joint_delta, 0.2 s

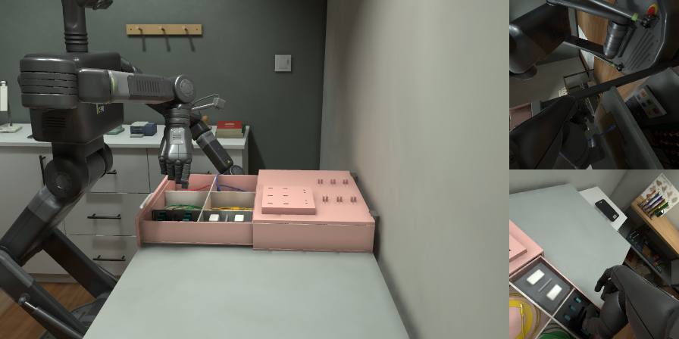R joints 110 59 -110 119 -99 98 -42, 398 -299 964, -4 26 -97, 17 -95 -26, 15, tips 18 26 107, 17 68 108, 6 44 74, -10 40 66, -21 39 59. L joints 48 38 -95 54 -25 63 -25, 404 157 644, 43 -75 -50, 88 46 8, 11, tips 17 -28 106, 17 -66 107, 6 -44 74, -10 -40 66, -21 -39 59. Torso joints 296. Base. Camera 671 -1286 1324, -10 95 -31, 99 11 0

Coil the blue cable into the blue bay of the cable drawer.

Rt500500500i500500500m500500499r500500500l500500500 L490496504493504494491501t500500500i500500500m500500500r500500500l500500500 B500500500
